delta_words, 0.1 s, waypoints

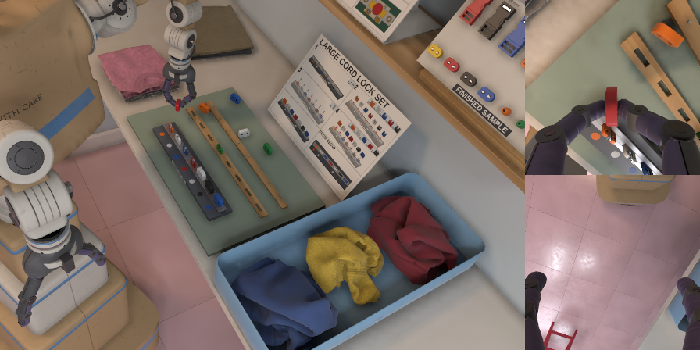R -211 803 412, 0 100 0, 63 0 77, 126, tips 0 -74 146, 0 74 147. L -100 1067 1178, 0 100 0, 99 0 -10, 5, tips 0 10 145, 0 -11 146. Base. Camera 1153, 11 75 65, 99 -14 0

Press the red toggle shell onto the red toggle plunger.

R right 1 away 1 tipaway 0 L right 33 near 98 ccw 22 close 5t500480490i500530482 B500500499
